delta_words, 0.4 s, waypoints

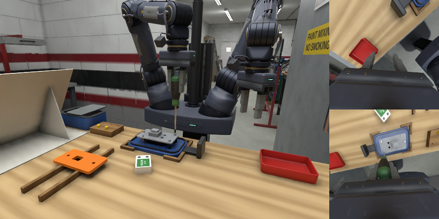R 39 105 619, 0 100 1, -85 -1 53, 29. L 268 165 555, 0 100 0, -27 0 96, 52. Base. Camera 1198, 0 28 96, 100 -1 0

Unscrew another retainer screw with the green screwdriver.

R down 1 near 1 cw 51 close 29 L right 0 B500500500
